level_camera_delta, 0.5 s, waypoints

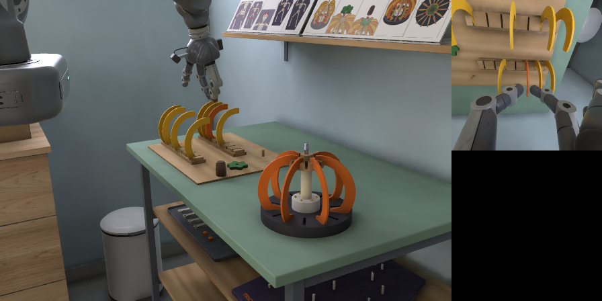R -54 242 1427, 13 97 18, -47 -10 88, 11, tips 0 -18 176, 30 125 157, 0 16 178, -30 124 157. Base. Camera 414, -1 29 96, 100 3 0

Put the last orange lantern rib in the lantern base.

R506548514501499500499t500501500i500500501m500500500r500500500 B500500500
